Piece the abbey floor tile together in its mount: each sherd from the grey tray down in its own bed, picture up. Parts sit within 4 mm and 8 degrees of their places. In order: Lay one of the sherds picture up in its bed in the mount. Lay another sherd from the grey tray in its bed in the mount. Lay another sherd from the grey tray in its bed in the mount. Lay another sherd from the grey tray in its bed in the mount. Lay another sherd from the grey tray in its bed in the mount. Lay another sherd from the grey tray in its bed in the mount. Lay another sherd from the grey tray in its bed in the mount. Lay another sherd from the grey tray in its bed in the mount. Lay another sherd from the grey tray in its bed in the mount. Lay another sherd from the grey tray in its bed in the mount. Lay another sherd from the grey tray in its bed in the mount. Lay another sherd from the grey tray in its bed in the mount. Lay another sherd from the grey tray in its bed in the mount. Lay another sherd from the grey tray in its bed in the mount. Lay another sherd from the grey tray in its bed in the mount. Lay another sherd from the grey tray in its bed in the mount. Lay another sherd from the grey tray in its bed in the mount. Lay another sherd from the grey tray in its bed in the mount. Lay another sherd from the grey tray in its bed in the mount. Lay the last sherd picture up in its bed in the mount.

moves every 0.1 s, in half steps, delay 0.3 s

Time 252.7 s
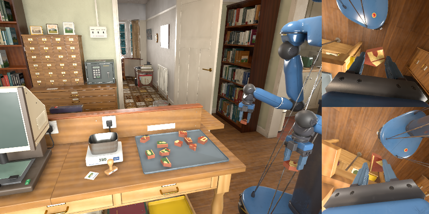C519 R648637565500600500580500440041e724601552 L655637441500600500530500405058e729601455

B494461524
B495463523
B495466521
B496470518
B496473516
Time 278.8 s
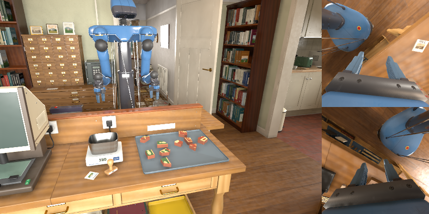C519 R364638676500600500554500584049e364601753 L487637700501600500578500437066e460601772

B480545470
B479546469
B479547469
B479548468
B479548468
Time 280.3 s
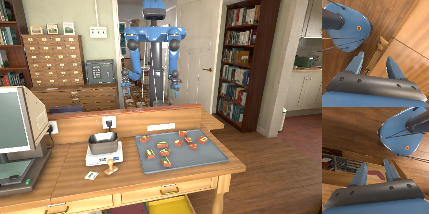C519 R414638734500600500580500560049e440601806 L537637715500600500551500414066e536601791

B487529480
B488526483
B490523485
B491519487
B493515490
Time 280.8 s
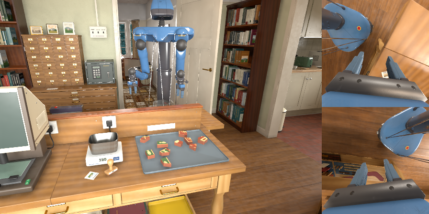C519 R429638746500600500585500553049e461601815 L550638715500600500544500410066e556601792

B495511493
B497507495
hold
B499502498
B498505496
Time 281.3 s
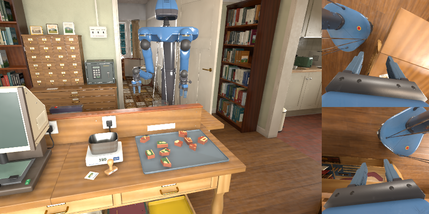C519 R438638751500600500587500549049e473601819 L558638715500600500540500408066e566601791

B496510493
B495514490
L505500502501500502500 B494519487
B492523484
B491527481
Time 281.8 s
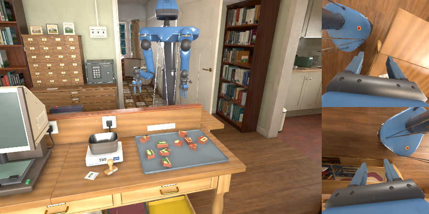C519 R439638752501600500588500548049e476601820 L558637715501600500538500408066e569601791

B490531478
L502500499 B489534476
B488537474
B487540472
B486543470
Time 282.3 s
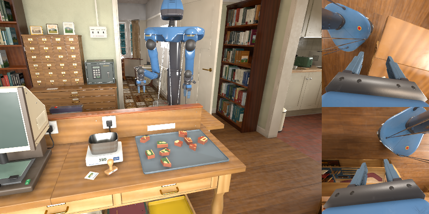C519 R452638758500600500591500541049e496601823 L568637712500600500531500405066e586601786

B485544468
B485546467
B485548466
B485550465
B484550464
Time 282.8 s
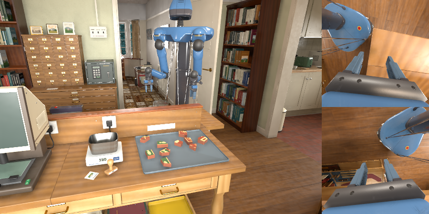C519 R471638765500600500595500532049e518601825 L581637707500600500521500402066e605601780

B484550464
B484549465
B484549465
B484548466
B485547467
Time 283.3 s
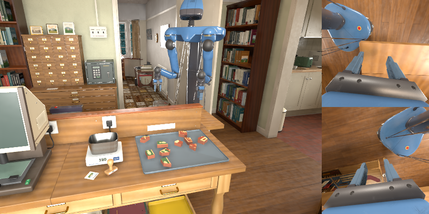C519 R498638772500600500599500517049e557601823 L599638698500600500507500400066e635601765

B486544469
B487542470
B487540471
B488537473
B489533476
